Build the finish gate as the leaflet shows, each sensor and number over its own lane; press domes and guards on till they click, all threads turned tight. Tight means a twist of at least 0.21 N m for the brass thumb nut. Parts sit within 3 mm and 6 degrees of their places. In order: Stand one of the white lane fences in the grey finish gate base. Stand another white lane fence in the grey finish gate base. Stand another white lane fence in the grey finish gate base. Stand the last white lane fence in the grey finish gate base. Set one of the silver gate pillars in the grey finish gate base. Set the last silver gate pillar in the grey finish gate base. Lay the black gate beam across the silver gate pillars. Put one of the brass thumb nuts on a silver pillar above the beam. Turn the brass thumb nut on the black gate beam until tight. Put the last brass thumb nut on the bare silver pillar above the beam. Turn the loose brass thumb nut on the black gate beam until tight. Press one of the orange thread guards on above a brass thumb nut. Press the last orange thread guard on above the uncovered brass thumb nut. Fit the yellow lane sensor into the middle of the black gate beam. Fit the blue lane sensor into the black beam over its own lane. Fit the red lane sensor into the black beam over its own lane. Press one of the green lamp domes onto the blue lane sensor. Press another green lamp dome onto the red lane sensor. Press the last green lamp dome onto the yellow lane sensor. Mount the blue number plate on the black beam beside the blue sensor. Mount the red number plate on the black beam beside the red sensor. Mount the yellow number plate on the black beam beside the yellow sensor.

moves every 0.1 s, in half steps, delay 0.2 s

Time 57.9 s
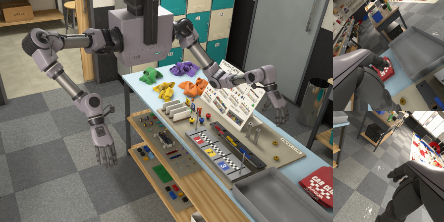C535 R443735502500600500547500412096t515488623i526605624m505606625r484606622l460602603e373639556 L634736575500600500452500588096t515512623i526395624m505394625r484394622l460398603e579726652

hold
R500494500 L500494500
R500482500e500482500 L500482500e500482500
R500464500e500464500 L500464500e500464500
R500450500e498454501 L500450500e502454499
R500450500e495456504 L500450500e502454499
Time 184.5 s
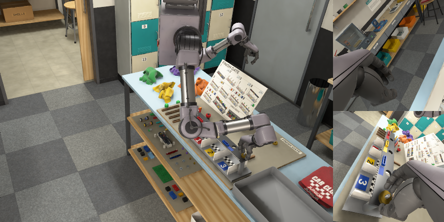C535 R599766541500600500476500597032t515523624i523571625m505571625r489540566l473538559e528715524 L638726711500600500400500503017t515469624i522438626m505437625r489460566l473462559e548726714

hold
hold
R497500500
hold
hold
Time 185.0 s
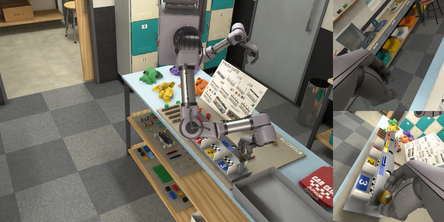C535 R599766541500600500476500597032t515523624i523571625m505571625r489540566l473538559e529715524 L638726712500600500400500503017t515469624i522438626m505437625r489460566l473462559e548726714

R500500500
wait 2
R500500500500502500500t500503500i500497500m500497500
Rt500504500i500496500m500496500
R502500499500502500500t500504500i500496500m500496500
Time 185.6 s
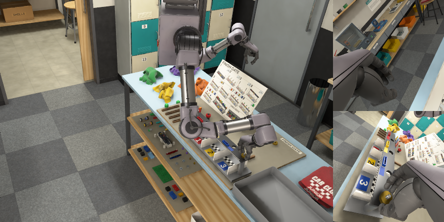C535 R599766541499600500477500597031t515524624i523570625m505570625r489540566l473538559e528715524 L638726712500600500400500503017t515469624i522438626m505437625r489460566l473462559e548726714

R502500499500510500500t500499500i500498500m500499500
R500500500500544500500t501511498i500495499m500496499r500500499l500500499
R498500501499582498500t503528490i499487496m500488495r500500497l500500498
R497502500499604498500t506541480i498480492m500482491l500500497
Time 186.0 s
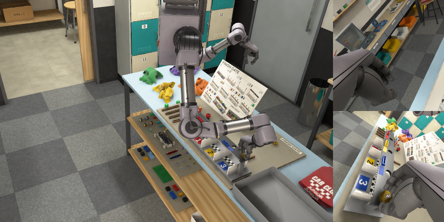C535 R599766541499600500484500599026t515526624i522567625m505567625r489540566l473538559e525712521 L638726712500600500400500503017t515469624i522438626m505437625r489460566l473462559e548726714

R498500501502608499500t506536483i499481493m500484493r500500497
R500500503500608497500t507534485m500484493r500500497l500500498
R498500504500608497500t506531487i499482494m500485494l500500498
R500500506500608497500t506527490i499485496m500487496r500500497l500500498
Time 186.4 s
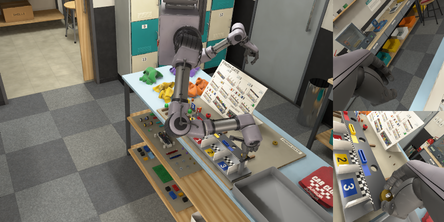C535 R599766541498600499556502583020t513531623i522566625m505565624r489540562l473538556e507702512 L638726711500600500400500503017t515469624i522438626m505437625r489460566l473462559e548726714

R501500504500608497500t505522493i499488497m500490497l500500498
R501500504499610496500t505517495i499490498m500493498r500501497l500501498
R501500502499612498500t504513496i499493498m500495498l500501498
R501500502497612500500t504509498i500495499m500497499r500501498l500501498
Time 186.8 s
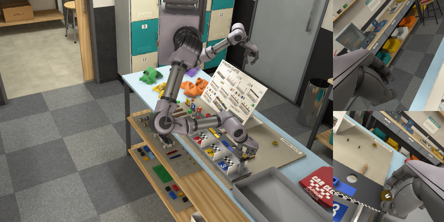C535 R599766541499600501598501518021t513529624i522565625m505564625r489540559l473538554e494714533 L638726711500600500400500503017t515469624i522438626m505437625r489460566l473462559e548726714

R501500502497612500500t503507498i500496498m500498499r500501499
R501500502497612500500t502508498i500495498r500501499l500501499
R501500502498610501500t502511497i499493498m500496498r500501499
R503500500497608503500t502517495i499490497m500493497
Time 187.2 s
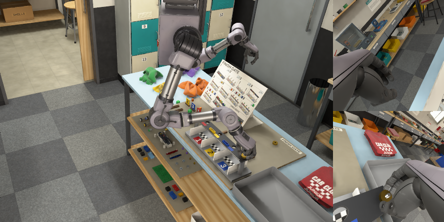C535 R599766541500600501580500441022t515528624i522566625m505565625r488542557l473539552e500729568 L638726712500600500400500503017t515469624i522438626m505437625r489460566l473462559e548726714

R503498500497612503500t503524492i499486496m500490496r500501500
R503498500498610501500t503526491m500490496
R502498499498602501500t504525491i499486496
R502498499497566503500i499487496
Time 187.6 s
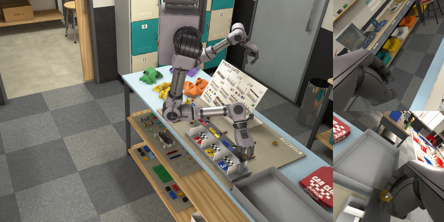C535 R599766541500600501503501400021t514529624i522565625m505564624r488543556l472540551e520732582 L638726712500600500400500503017t515469624i522438626m505437625r489460566l473462559e548726714

Rt505523492i499488496m500491497
R500498500t505520494i499489497m500492498
Rt504518495i499490498m500493498
Rt503513496i499493498m500495498
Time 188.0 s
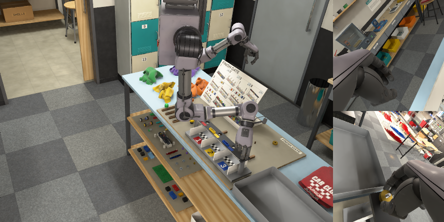C535 R599766541500600500474500403021t514529624i522565625m505564625r488543556l472540551e527732583 L638726712500600500400500503017t515469624i522438626m505437625r489460566l473462559e548726714

Rt500505499i500497499m500498499
R502498499500492500500t499500500i500500499m500500499
R500500500500456500500m500501500
R500502500502416499500t500500499i500501500
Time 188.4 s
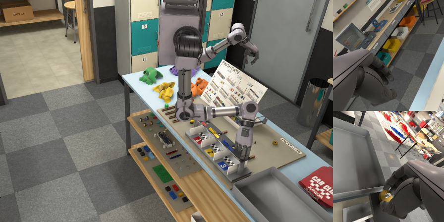C535 R599766541499600500475500403022t514528624i522566625m505565625r488543556l472540551e527732583 L638726712500600500400500503017t515469624i522438626m505437625r489460566l473462559e548726714

R498502501502396499500t500500499m500501500
R498500501500392500500t500497500i500503500m500503500
R498500501500392500500t500496500i500504500m500504500
R500500500502390499500t500496500i500503500
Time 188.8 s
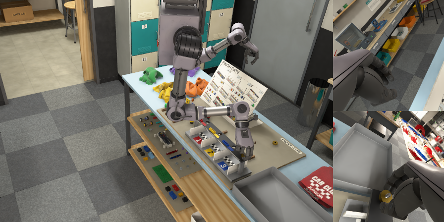C535 R599766541499600500544500410027t514526624i522568625m505567625r488543556l472540551e510731579 L638726712500600500400500503017t515469624i522438626m505437625r489460566l473462559e548726714

R500498500502390499500i500501500r500499503l500499503
R498498501502390499500t501499500r500498506l500499504
R498500501504392499500r500497507l500499505
R497500500504390499500m500501500r500498506l500499505
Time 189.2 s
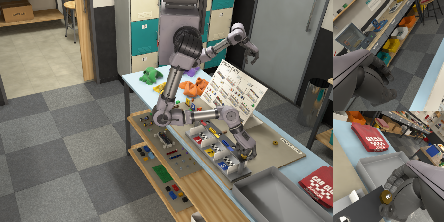C535 R599766542499600498595501470033t514522624i523571625m505570625r488542559l473539554e495724553 L638726712500600500400500503017t515469624i522438626m505437625r489460566l473462559e549726714

R497498500503388500500
R497500500503392500500r500500502
R500500497504394502500l500500501
R499500496504390502500r500500501
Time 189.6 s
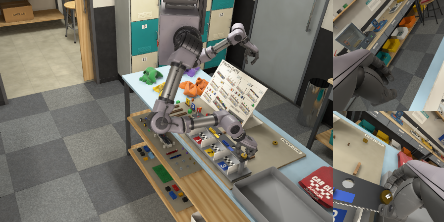C535 R599767542500600498588501548034t515522624i523571625m505571625r489540565l473538559e499706520 L638726712500600500400500503017t515469624i522438626m505437625r489460566l473462559e549726714

R500498497504392502500
R500498500504390502500
R501498502503392503500
R500498500501398502500
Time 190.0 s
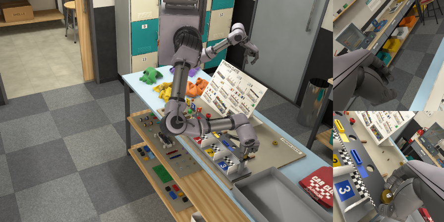C535 R599767541500600499526501597034t515522624i523571625m505571625r489540566l473538559e516706514 L638726711500600500400500503017t515469624i522438626m505437625r489460566l473462559e549726714

R501496502501434502500
R500498500501474504500
hold
hold
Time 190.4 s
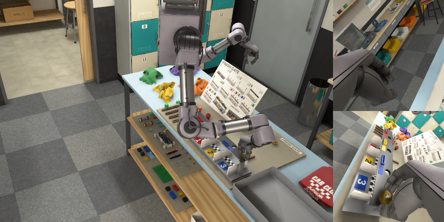C535 R599766541500600500477500597034t515522624i523571625m505571625r489540566l473538559e528714523 L638726712500600500400500503017t515469624i522438626m505437625r489460566l473462559e548726714

R500500500498502501500i500499500m500499500
Rt500504500i500496500m500496500
R500500500500504500500
R500500500500510500500i500496500m500496500
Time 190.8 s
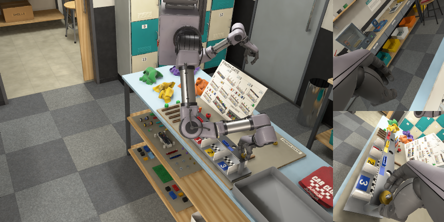C535 R599766541500600500477500597033t515522624i523570625m505570625r489540566l473538559e528715524 L638726712500600500400500503017t515469624i522438626m505437625r489460566l473462559e548726714

R500500500499544498500t500503500i500497500m500497500
R500500500499582498500
R497500500500602500500t501506499i500497499m500497499
R498500501502608499500t503523493i499489497m500489496r500501498l500500498
